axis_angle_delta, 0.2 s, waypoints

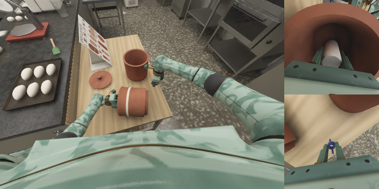R 514 -127 60, 1 7 -100, 95 -31 -1, 23. L 360 52 92, -14 -99 0, 0 0 100, 49. Base. Camera 104 -3 649, 48 -4 -88, -7 -100 0

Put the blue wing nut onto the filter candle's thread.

right position: -1.1 -0.1 3.9; rotation: 0.93 -0.04 -0.37 9.2; gripper: 0.0
left position: 0.0 -0.2 0.0; rotation: 0.84 -0.16 0.51 0.4; gripper: 3.9
base: 0.0 0.0 0.0
